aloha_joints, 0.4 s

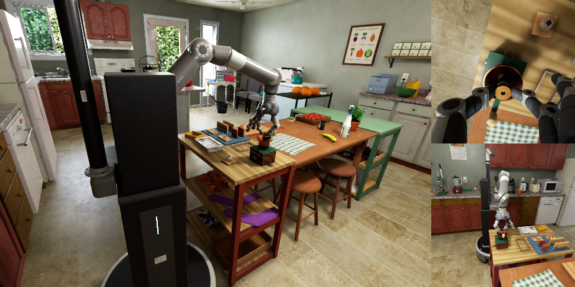R joints 73 40 -23 74 -7 81 -143, 94 -649 981, 0 0 -100, 92 40 0, 24, tips 0 -25 175, 30 95 176, 0 22 178, -30 97 176. Torso joints 709. Base. Camera -796 77 1362, 83 -40 -38, -42 -91 3
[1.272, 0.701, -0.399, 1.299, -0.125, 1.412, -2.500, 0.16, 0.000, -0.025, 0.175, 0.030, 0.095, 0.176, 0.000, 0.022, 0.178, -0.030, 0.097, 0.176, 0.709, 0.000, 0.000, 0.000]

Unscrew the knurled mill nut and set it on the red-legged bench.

[1.273, 0.701, -0.400, 1.297, -0.126, 1.415, -2.504, 0.15, 0.000, -0.026, 0.175, 0.030, 0.095, 0.176, 0.000, 0.022, 0.178, -0.030, 0.096, 0.176, 0.709, 0.000, 0.000, 0.000]
